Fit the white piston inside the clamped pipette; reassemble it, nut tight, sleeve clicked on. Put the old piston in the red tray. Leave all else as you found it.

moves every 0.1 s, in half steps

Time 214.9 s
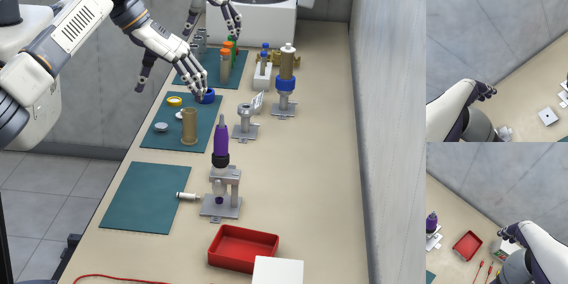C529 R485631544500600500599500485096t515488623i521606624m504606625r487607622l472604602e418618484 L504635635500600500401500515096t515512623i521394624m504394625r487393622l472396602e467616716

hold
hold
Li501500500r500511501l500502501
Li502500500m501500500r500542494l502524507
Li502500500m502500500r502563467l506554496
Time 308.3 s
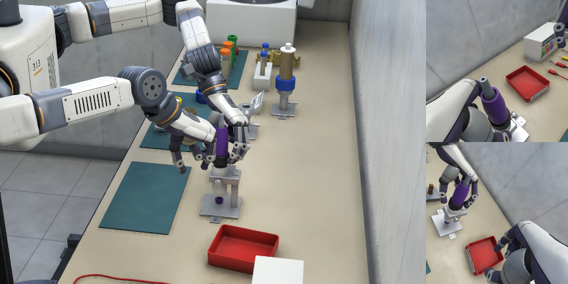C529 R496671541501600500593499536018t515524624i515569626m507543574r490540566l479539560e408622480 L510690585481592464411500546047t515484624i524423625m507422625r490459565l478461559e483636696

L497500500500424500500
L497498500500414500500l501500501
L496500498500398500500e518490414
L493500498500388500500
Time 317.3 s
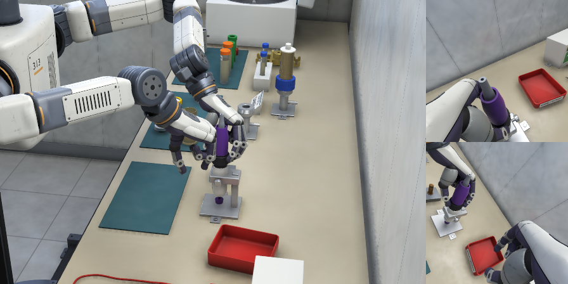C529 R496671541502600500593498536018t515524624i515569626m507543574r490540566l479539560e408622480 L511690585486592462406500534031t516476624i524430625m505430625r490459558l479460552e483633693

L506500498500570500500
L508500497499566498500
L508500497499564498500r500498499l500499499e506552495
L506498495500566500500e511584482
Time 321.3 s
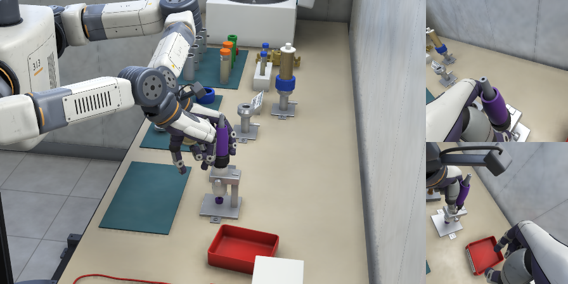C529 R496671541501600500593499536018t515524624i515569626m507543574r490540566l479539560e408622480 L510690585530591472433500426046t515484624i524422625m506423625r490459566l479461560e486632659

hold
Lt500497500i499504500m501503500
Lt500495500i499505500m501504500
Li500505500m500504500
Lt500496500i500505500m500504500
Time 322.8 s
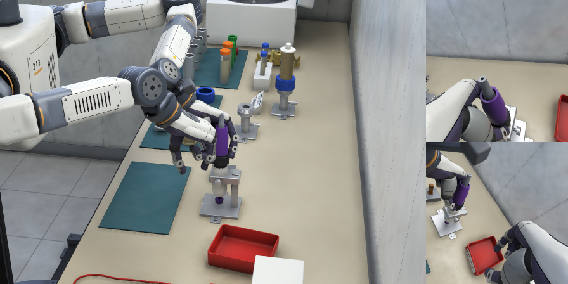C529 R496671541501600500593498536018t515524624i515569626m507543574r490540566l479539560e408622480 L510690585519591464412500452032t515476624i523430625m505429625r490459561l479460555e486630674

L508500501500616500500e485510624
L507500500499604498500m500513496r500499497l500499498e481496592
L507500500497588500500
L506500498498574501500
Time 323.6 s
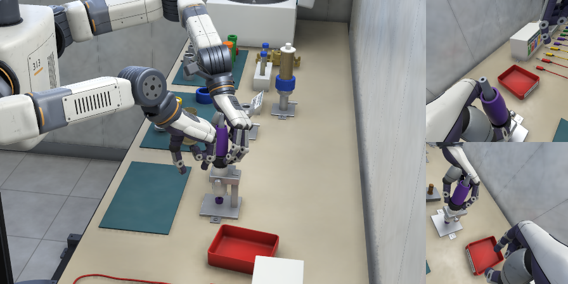C529 R496671541501600500593499536018t515524624i515569626m507543574r490540566l479539560e408622480 L511690585473592470424499565032t516477624i523431625m505430625r490458556l478459552e483634694

L506500495500572500500t501472491i499513497m501511496l500499499e516600471
L505500496500582500500e517584442
L504500495498590501500
L501500492498600501500
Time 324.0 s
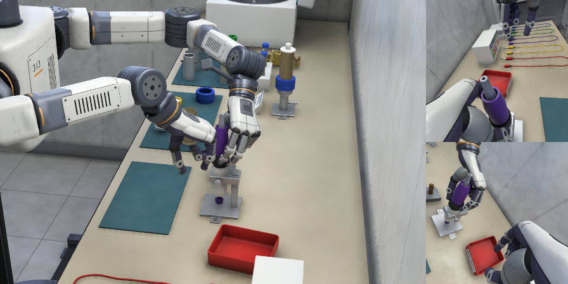C529 R496672541501600500593499536018t515524624i515569626m507543574r490540566l479539560e408623480 L511690584461591490474500597032t516477624i524431625m507430625r490457556l478458551e486651684

L501500492500604500500
L500498493500590500500e498492361
L498498494500566500500
L498498497500534500500
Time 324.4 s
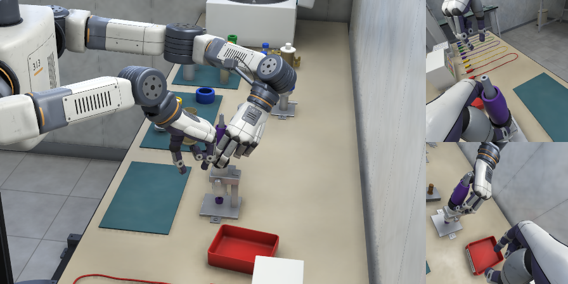C529 R496671541501600500593499536018t515524624i515569626m507543574r490540566l479539560e409622480 L511690584462591513533501594032t516477624i524430625m507430625r490457556l478458551e487651660

hold
hold
Lt499472491
hold
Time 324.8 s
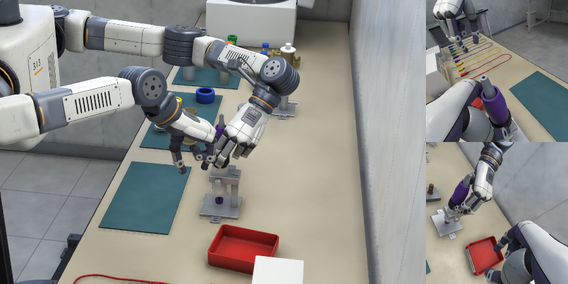C529 R496672541501600500593499536018t515524624i515569626m507543574r490540566l479539560e408622480 L511690584462591515538500593032t516477624i524431625m507430625r490457556l478458551e486651657

Lt499485496i499507498m500506498
L502498499500498500500t501500500i500499500m500501500
L502498499500486500500t501502500i500498500m500498500
L501500502500466500500t501504500i500496500m500496500
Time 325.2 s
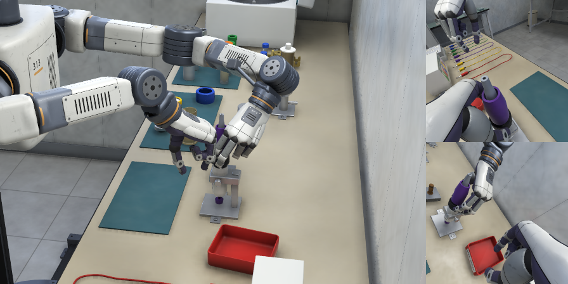C529 R496672541501600500593499536018t515524624i515569626m507543574r490540566l479539560e408622480 L511690584462591515537500593035t516479624i524429626m507429625r490457556l478458551e487651658

L502500506500440500500t500505500i500493500m500493500r500501502l500501501e505508604
L502500509500412500500t500504500m500496500r500503503l501503503
L500500510500400500500i499497500m500498500r500502506l500501504e492480639
L497500510500404500500t499500500r500501504l501501503e486458615
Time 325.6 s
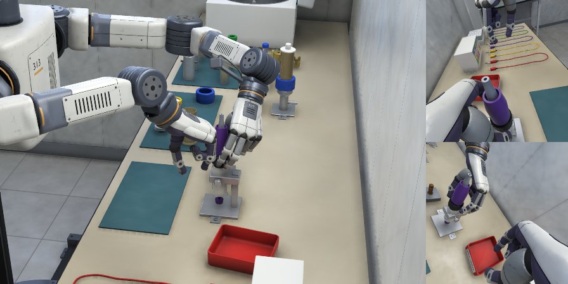C529 R496672541501600500593499536018t515524624i515569626m507543574r490540566l479539560e408622480 L512690584460592493482500598047t516485624i524423626m507423625r490460560l478460553e487651681

L495500506500412500500r500500503l501501505e483442588
L495500504498420501500r500500502e485436556
L495500504498428501500r500500502l500500504
L495500504498434501500r500500502l500500502
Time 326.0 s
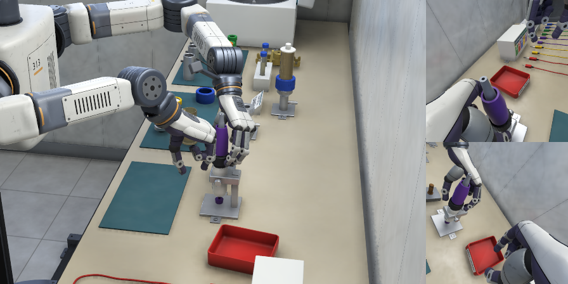C529 R496672541501600500593499536018t515524624i515569626m507543574r490540566l479539560e408622480 L511690585470592473433500574046t515484624i524423626m507423625r490460563l479461558e483639694

L496500501498434501500r500500502e495472506
L496500501500432500500r500500502
L497500502500428500500
L497498500500422500500
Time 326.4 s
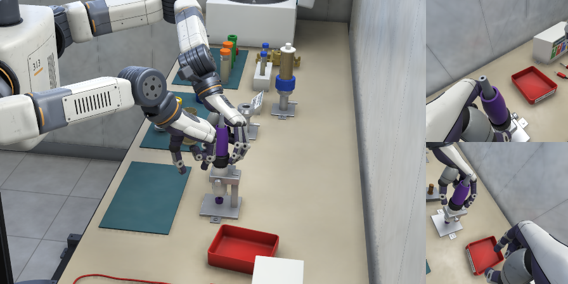C529 R496672541501600500593499536018t515524624i515569626m507543574r490540566l479539560e408622480 L511690585485592463407500535046t515484624i523423626m507423625r490460566l479461560e483634694

L496500498498408501500
L495498496500394500500e518494401
L492500496500386500500
L491500494502386499500e509500366
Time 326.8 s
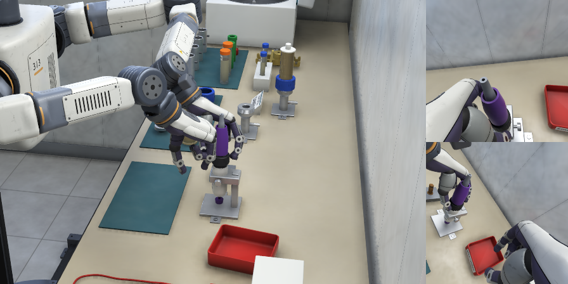C529 R496671541501600500593499536018t515524624i515569626m507543574r490540566l479539560e408622480 L511690585513591461405500468046t515484624i523423626m507423625r490460566l479461560e486633677

L492502496501406502500e501504384
L495500496503434500500
L497500500501464502500
hold
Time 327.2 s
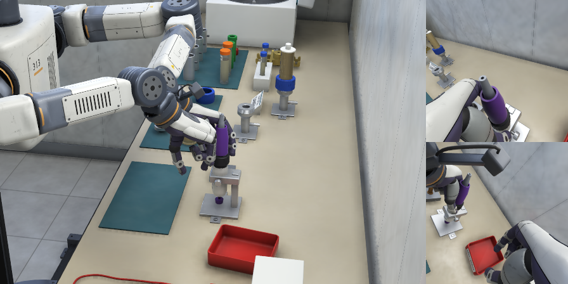C529 R496672541501600500593499536018t515524624i515569626m507543574r490540566l479539560e408622480 L510690584530591472431500428046t515484624i523423626m507423625r490460566l479461560e486635660

hold
L500502500
hold
hold
Lt500495500i500505500m500504501
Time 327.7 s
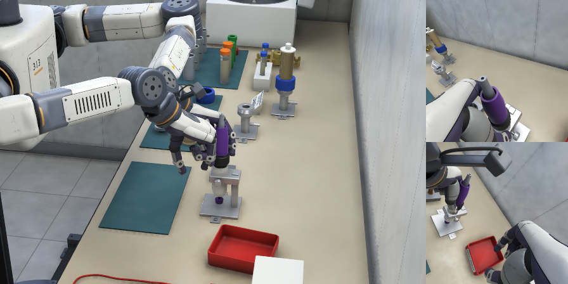C529 R496672541501600500593499536018t515524624i515569626m507543574r490540566l479539560e408622480 L510690584530591472433500426046t515484624i523423626m507423625r490460566l479461560e486635660

hold
Lt500495500i500505500m500505500
Lt500496500i500506500m500506500
Lt500496500i500503500m500501500
Lm500502499
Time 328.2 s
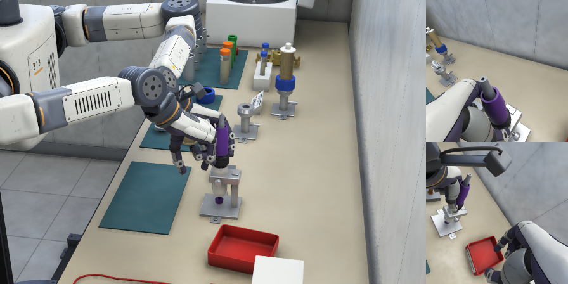C529 R496672541501600500593499536018t515524624i515569626m507543574r490540566l479539560e408622480 L510690585530591472433500426036t515479625i524429626m507428626r490460566l479461560e486635660

Lt501486497i499507498m499507497r500499498l500499498
Lt502476493i499513496m499513495r500500497l501500497
Lt503473491i498515496m499514495l501500497
L501500502500518500500t503472491i498516496m500515495r500500497l501500497
L504498502500542500500r500500497
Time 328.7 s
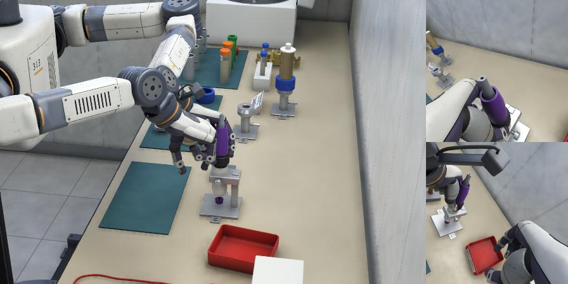C529 R496672541501600500593499536018t515524624i515569626m507543574r490540566l479539560e408622480 L510690584528591470427500431032t515476624i524429625m506429625r491460562l479461556e486635661

L505498504500574500500r500500497l500500498e502486589
L508500504499598498500r500500497l500500498
L510500503499612498500e489498628
L510500500500614500500r499499498l500499498e483506618
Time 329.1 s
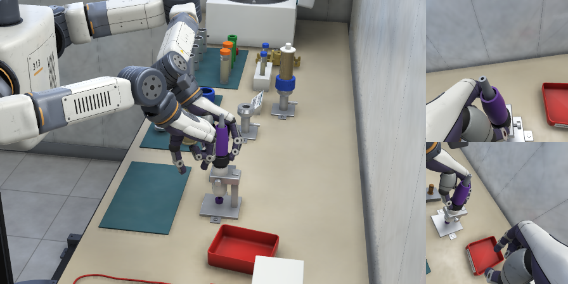C529 R496671541501600500593498536018t515524624i515569626m507543574r490540566l479539560e408622480 L510690585507591460402500482032t515477624i523430625m506430625r491460559l479461553e486634682

L509500498500602500500e482498586
L506500498499586498500e485492556
L506500498499574498500m499513496r500499498l500499499
L505500496500570500500
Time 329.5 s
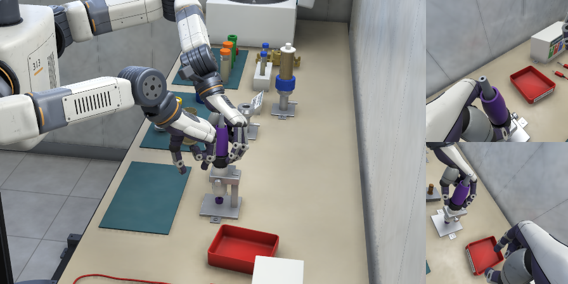C529 R496671541501600500593498536018t515524624i515569626m507543574r490540566l479539560e408622480 L511690585480592465413499549032t515477624i523430625m506430625r490459557l478459552e483633694

L506500495500568500500
L506500495499564498500t502472491r500498499l500499499e508558497
L506500495499566498500e510586487
L505500496500574500500e514594459
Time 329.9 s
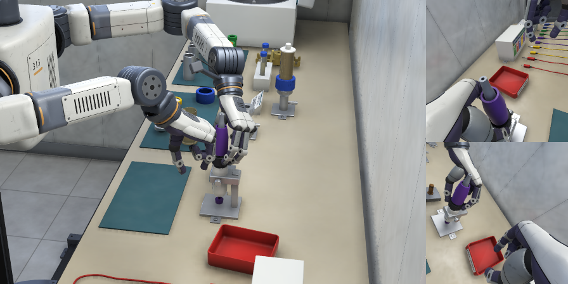C529 R496671541501600500593499536018t515524624i515569626m507543574r490540566l479539560e408622480 L511690585467592478444500583032t516478624i523430625m505431625r490457556l478458551e484642694

L505500494500584500500
L504500492498594501500
L501500492500604500500
L500500493500602500500
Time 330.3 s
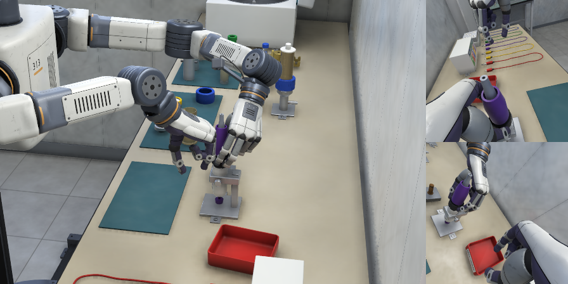C529 R496671541501600500593499536018t515524624i515569626m507543574r490540566l479539560e408622480 L511690584460591499497500600032t517477625i523430625m506431625r490457556l478458551e487654676

L498500494500582500500t499471490
L499498496500556500500
L499498498502530499500
hold
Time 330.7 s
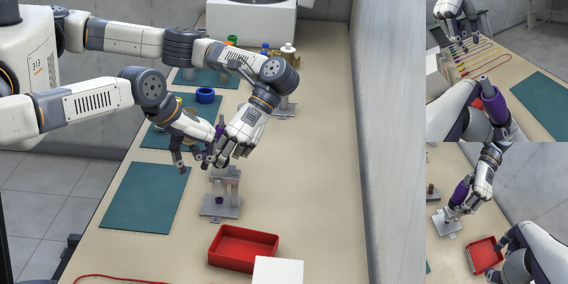C529 R496671541501600500593499536018t515524624i515569626m507543574r490540566l479539560e408622480 L511690584463592515538501592032t516477624i523430625m506431625r490457556l478458551e486653657

L500500500503502500500
hold
hold
L500500500502498499500t499475493i499512497m501510497
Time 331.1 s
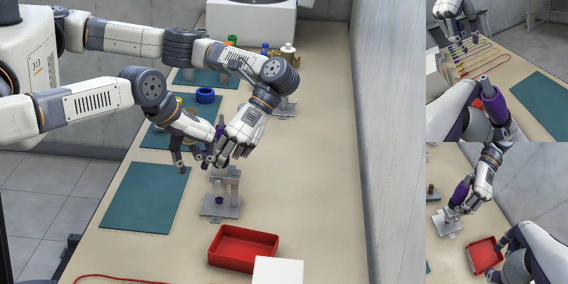C529 R496671541501600500593499536018t515524624i515569626m507543574r490540566l479539560e408622480 L511690584462591515538501592032t516477624i523430625m506431625r490457556l478458551e486652656

L500500500502492499500t499489498i500505499m500504499e504496515
L501500502503476500500t500501500i500499500m500499500e506498541
L502500503503454500500t500503500i499497500m499498500
L502500506500424500500t500504500i499495500m499496500
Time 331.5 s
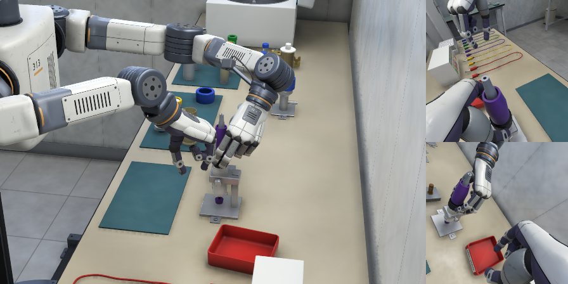C529 R496672541501600501593498536018t515524624i515569626m507543574r490540566l479539560e408622480 L511690584461591510523500597037t515480625i524429625m506429625r490457556l478458551e487652664

L499500508500404500500t501505500i500493500m500493500r500502504l500502503e494500645
L497498510500402500500t500504500i500496500e489470628
L496498508500408500500t500502500m501497500r500502507l501502506e486448601
L496500505499416498500t499500500l501500504e486440571
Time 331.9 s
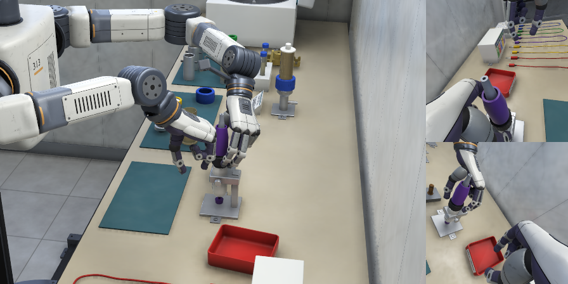C529 R496671541501600500593498536018t515524624i515569626m507543574r490540566l479539560e408622480 L511690585464592482453499588047t515485625i523423626m506423625r490459562l478460556e485648689

L497500502497424500500t500499500r500500504l500500502
L497498502498432501500r500500502l500500502
L494500502498436501500t500499500r500500502e492438506
L494500502498434501500r500500502
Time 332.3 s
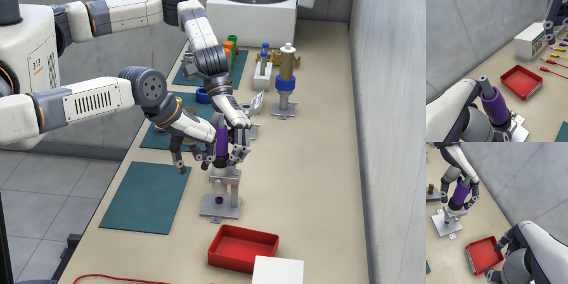C529 R496672541501600500593499536018t515524624i515569626m507543574r490540566l479539560e408622480 L511690585477592467418500557046t515484625i523423626m506423625r490460565l478460558e483636695

L496500501500430500500l500500501
L497500500500426500500e506482471
L497498500500420500500
L494498499498402501500l501501501e515490424
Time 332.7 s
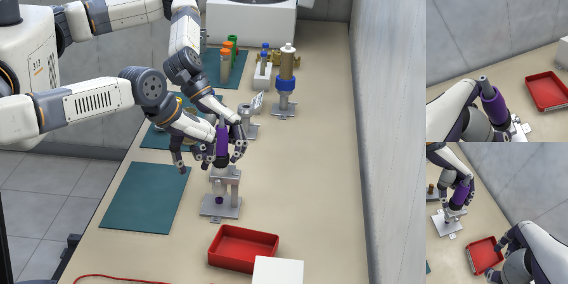C529 R496672541501600500593499536018t515524624i515569626m507543574r490540566l479539560e408622480 L511690585497591460400500508046t515484625i523423626m506423625r490459566l478460559e484631690

L493498498498390501500
L492500496500384500500e512494366
L494502495503396500500e504500372
L494502495503418500500e498504397
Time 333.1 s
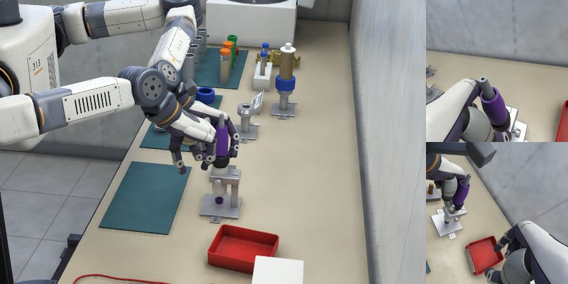C529 R496672541501600500593499536018t515524624i515569626m507543574r490540566l479539560e408622480 L511690585523591465417500445046t515484625i523423626m506423625r490460566l479461560e486630668

L495502496501446502500
L497500500501472502500
hold
hold
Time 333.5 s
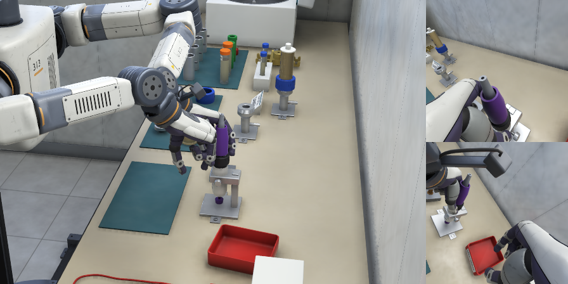C529 R496672541501600500593499536018t515524624i515569626m507543574r490540566l479539560e408622480 L510690584530591473433500426046t515484625i523423626m506423625r490460566l479461560e486632659

hold
L500502500500500500500t500495500i501505500m500505500
hold
L500500500t500495500i500505500m500505500
Lt500496500i500506500m500505500
Lt500496500i500503500m500501500
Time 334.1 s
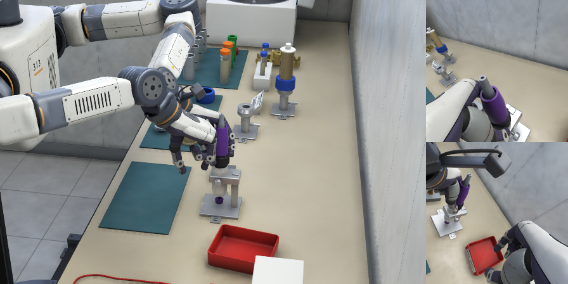C529 R496672541501600500593499536018t515524624i515569626m507543574r490540566l479539560e408622480 L510690585530591473433500426036t515479625i524429626m506428626r490460566l479461560e486632659

Lt500490498i499505499m500505498r500500499l500500499
Lt502477494i498511497m500511496r500500497l500500498
Lt503466488i498517495m499517494l501500497
L500500500500508500500t503467488i498517495m499517494r500500497
L501498502500528500500t503466487i498519494m499519493r500500497l501499497
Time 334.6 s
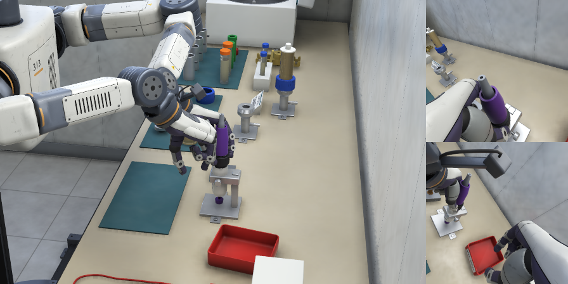C529 R496672541501600500593499536018t515524624i515569626m507543574r490540566l479539560e408622480 L510690584530591472432500427032t516476624i524430625m506429625r490460563l479461557e486632659

L504498505500554500500r500500497
L506500505500584500500t502472491i498516496m500516495r500500497l500500498e501490602
L508500504500606500500t501474492i498514497m501514496r500500497l500500498e495492626
L508500504498616501500t502470490i498515496m501515495l500500498e487502632
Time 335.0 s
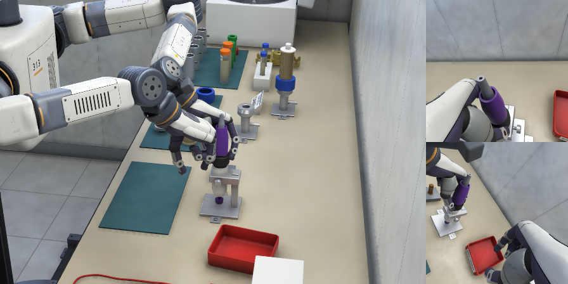C529 R496671541502600501593498536018t515524624i515569626m507543574r490540566l479539560e408622480 L511690585512592462404500471032t515477624i524431625m506430625r491460559l479461554e486630677

L508500501497610500500t503466488i498517495m500517494r500499497l500499498e483508610
L507500500499592498500t503465486i498518494m499518493e484498575
L507500500499578498500l500499499
L506500498500570500500t502465487r499499499l500499499
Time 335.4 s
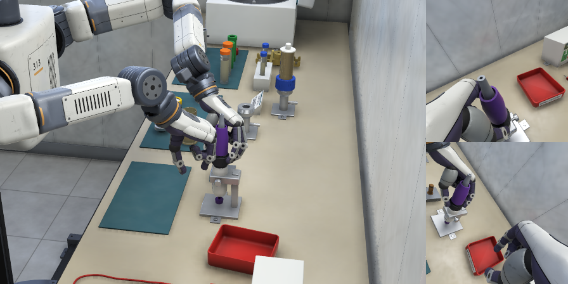C529 R496671541501600500593499536018t515524624i515569626m507543574r490540566l479539560e408622480 L511690585488592462405500530031t516476624i524431625m506430625r491459557l479460552e483630693

L506500498498566501500
L508498497498562501500
L508498497499562498500r500498499l500499500e509558496
L506498495499564498500e512586486
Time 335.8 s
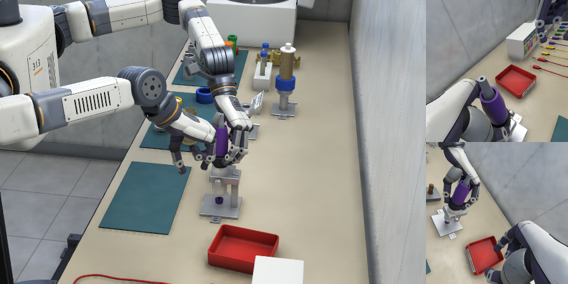C529 R496672541501600500593499536018t515524624i515569626m507543574r490540566l479539560e408622480 L511690584470592473431499573031t516477624i524431625m506430625r490458556l478459551e483636694

L506500495500574500500e514598462
L506500495498584501500e517574432
L505500494498594501500
L504498492498604501500
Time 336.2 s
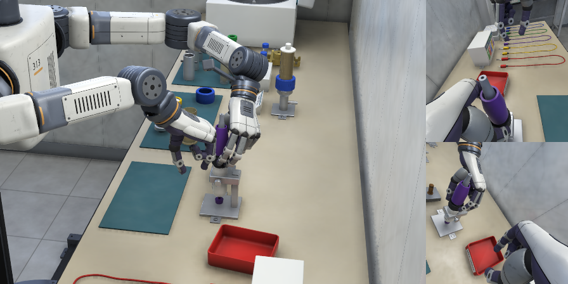C529 R496671541501600500593499536018t515524624i515569626m507543574r490540566l479539560e408622480 L511690584461592493480500598031t518477625i524431625m506431625r490457556l478458551e486651682

L501498492498600501500t499465487m500516495
L500498493498580501500
L496498495500552500500t496464486i498518495m500515495
L494498499503528500500
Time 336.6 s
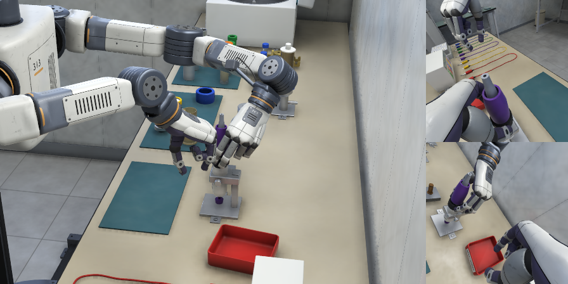C529 R496672541501600500593499536018t515524624i515569626m507543574r490540566l479539560e408622480 L512690584461592511531501595031t521477625i523430625m505432625r490457556l478458551e487652659

hold
Lt493464486m501513495
hold
Lt496471490i499514496m501510496
Lt497488498i500505499m501504499
Lt500501500i500499500m500499500
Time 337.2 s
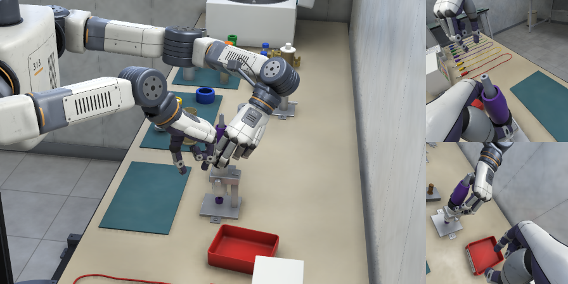C529 R496672541501600500593499536018t515524624i515569626m507543574r490540566l479539560e408622480 L511690584462591515537500593031t521477625i524431625m504432624r490457556l478458551e486652657

Lt500503500i500497500m500497500
L498498501t500504499i499495500m500495500
Lt497512499i500487500m501486501r500501502l500500502
Lt496510500i500491500m502486501r500502506l501502505
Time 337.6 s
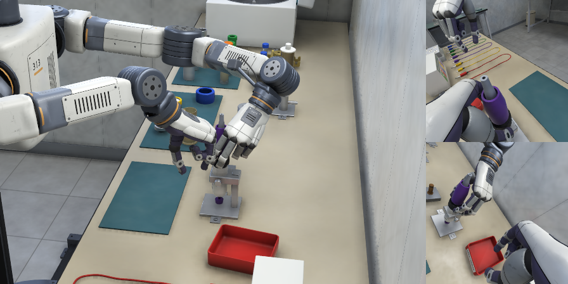C529 R496671541501600500593499536018t515524624i515569626m507543574r490540566l479539560e408622480 L511690584462591515538500592045t520484624i523423625m504425625r490457556l478458551e486651656

Lt496505500m502493500r500502504l501503504
Lt497500500r500502506l501502505
Lt498499500r500501505l500500503
Ll500500503
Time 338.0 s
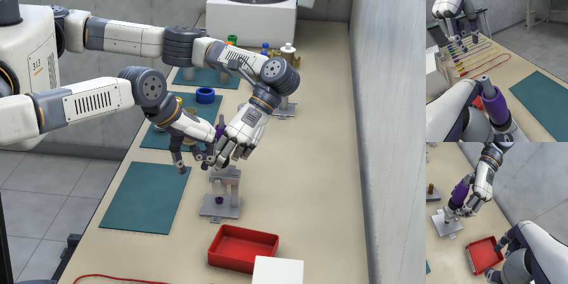C529 R496672541501600500593499536018t515524624i515569626m507543574r490540566l479539560e408622480 L511690584462591516538500592056t516489624i524418625m506418625r490460564l479461558e486651656

Lr500500502
L500498500
L500482500
R498500501 L500464500
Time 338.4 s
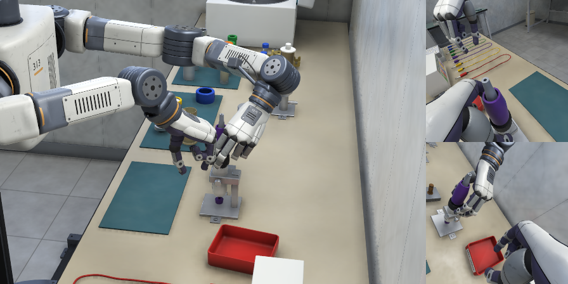C529 R496672541501600500593499536018t515524624i515569626m507543574r490540566l479539560e408622480 L511688584462591516538500592056t516489624i524418625m506418625r490460566l479461559e486651656

R492496513500498500500 L500436500e502462499
R483494530 L500414500e500450493
R473490558500496500500 L500392500e494440489
R467486580500492500500 L498384504500498500500e492440493
